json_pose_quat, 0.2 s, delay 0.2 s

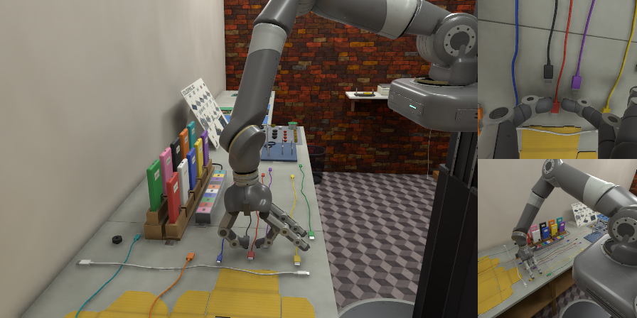R 549 160 817, -8 0 -100, -99 7 8, 13, tips 0 -19 158, 30 126 156, 0 17 160, -30 126 156. Base. Camera 583 951 1338, 0 -94 -34, -100 1 -1
{"arm": {"position": [0.549, 0.160, 0.817], "rotation": [0.027, 0.682, -0.731, -0.028], "gripper": 0.013, "thumb": [0.000, -0.019, 0.158], "index": [0.030, 0.126, 0.156], "middle": [0.000, 0.017, 0.160], "ring": [-0.030, 0.126, 0.156]}, "base": [0.000, 0.000, 0.000]}

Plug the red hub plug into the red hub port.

{"arm": {"position": [0.550, 0.159, 0.804], "rotation": [0.025, 0.682, -0.731, -0.024], "thumb": [0.000, -0.020, 0.157], "index": [0.030, 0.125, 0.157], "ring": [-0.030, 0.125, 0.156]}}
